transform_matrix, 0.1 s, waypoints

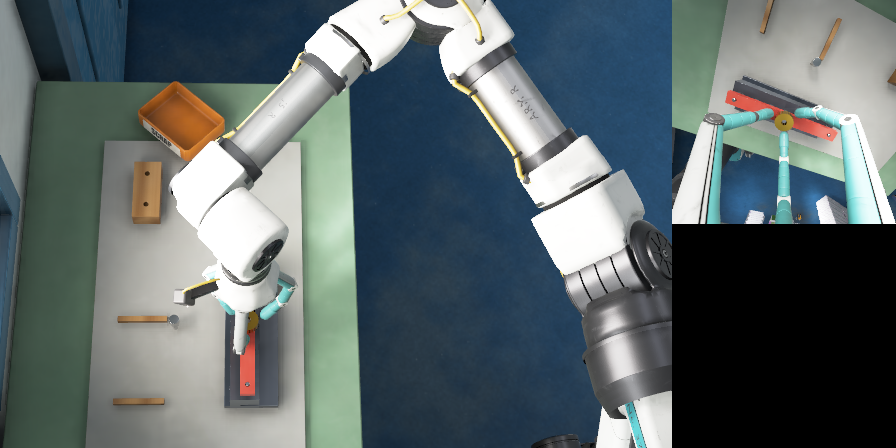R 471 -311 97, 0 0 -100, -29 -96 0, 37, tips 0 -25 199, 22 13 200, -22 13 200. Base. Camera 540 180 1544, -13 -39 -91, -98 18 7
matrix: 0.956 -0.294 -0.001 0.471 -0.294 -0.956 0.004 -0.311 -0.002 -0.004 -1.000 0.097; gripper: 0.037; thumb: 0.000 -0.025 0.199; index: 0.022 0.013 0.200; middle: -0.022 0.013 0.200
base: 0.000 0.000 0.000

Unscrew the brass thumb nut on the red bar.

matrix: 0.227 -0.974 0.001 0.471 -0.974 -0.227 0.005 -0.311 -0.004 -0.002 -1.000 0.098; middle: -0.022 0.012 0.199
